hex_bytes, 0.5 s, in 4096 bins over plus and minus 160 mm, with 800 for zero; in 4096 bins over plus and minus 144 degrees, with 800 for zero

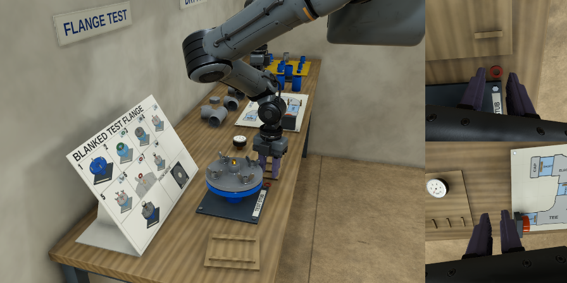R 161 422 1307, 0 100 0, 22 0 98, 17. L 161 589 934, 0 100 0, 84 0 -55, 33. Base. Camera 636, -1 45 89, 100 3 0

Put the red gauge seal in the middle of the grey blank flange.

800800800800800800D108058019B5800800800A53800800800
